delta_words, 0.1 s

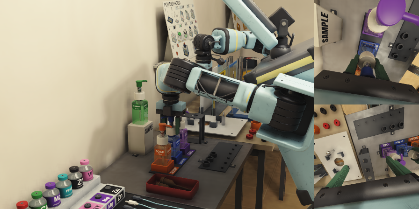R 195 455 1775, 0 100 0, -40 0 -91, 110. L 47 576 1590, 1 100 1, 92 0 -39, 43. Base. Camera 1491, -1 28 96, 100 2 0

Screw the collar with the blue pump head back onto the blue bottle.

R right 0 L left 1 cw 27 close 6 B500500500
